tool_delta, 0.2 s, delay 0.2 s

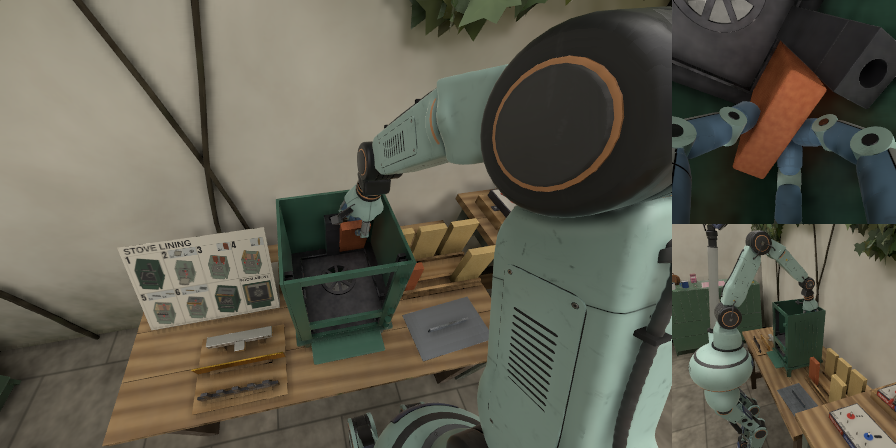R 56 530 464, -11 97 23, -19 -25 95, 18, tips 0 -27 147, 8 10 143, -8 10 143. Base. Head -10 49. Camera 875, 0 76 65, 100 0 0

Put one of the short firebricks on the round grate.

R501501497492497500509t500495499i505502500m495502500 B500500500 E499500
